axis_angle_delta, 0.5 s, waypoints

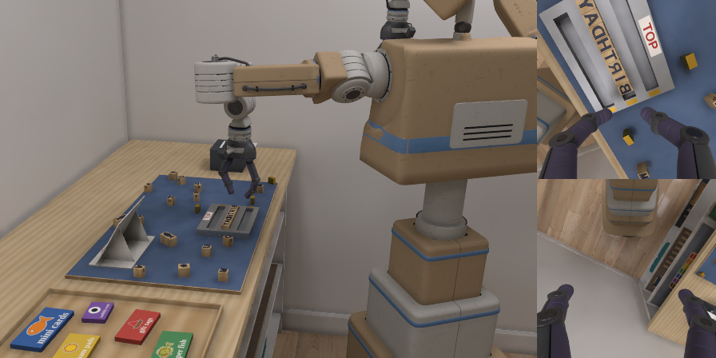R 347 -12 351, 0 0 -100, 0 100 0, 126, tips 0 -74 146, 0 74 147. L 233 476 71, 1 0 -100, 73 69 1, 34, tips 0 26 146, 0 -25 146. Base. Camera -1132 835 629, 89 -29 -35, -30 -95 2

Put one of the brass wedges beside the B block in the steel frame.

right position: -0.1 0.0 0.0; rotation: 0.67 -0.75 0.01 0.1
left position: 2.7 -2.6 -0.7; rotation: 0.00 0.00 -1.00 31.9; gripper: 3.4; thumb: 0.0 -0.1 0.0; index: 0.0 0.0 0.0
base: 0.0 0.0 0.0
